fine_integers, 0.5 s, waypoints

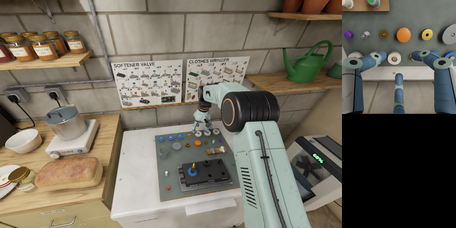R 609 -64 111, -1 0 -100, 50 87 0, 55, tips 0 -36 147, 31 18 147, -31 18 146. Base. Camera 56 197 704, 77 -12 -63, -15 -99 0
60896,-6403,11119,-8076,-30252,-36,5501,0,-3574,14664,3067,1783,14689,-3051,1775,14631,0,0,0

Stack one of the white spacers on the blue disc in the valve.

64347,-7875,7340,-8118,-30411,-2,5501,0,-3604,14662,3124,1735,14682,-2970,1713,14630,-8,-1,0
